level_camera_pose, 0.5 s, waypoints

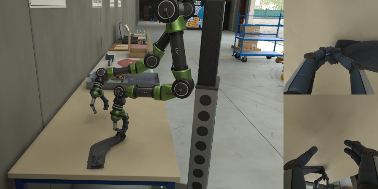R -266 654 1588, 18 97 -16, 67 0 74, 70, tips 0 -44 145, 12 43 146, -12 43 147. L -98 682 1351, 24 95 22, -70 32 -64, 0, tips 0 11 144, 12 -2 146, -12 -4 146. Base. Camera 1556, 1 32 95, 100 -2 0
R434663647518597484567500574070t500500500i500500500m500500500 L476670588524595522430532436000t500500500i500500500m500500500 B500500500

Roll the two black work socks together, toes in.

R434663647518597484567500574071 L474670587531591528433542439000t500474485i500522487m500521488
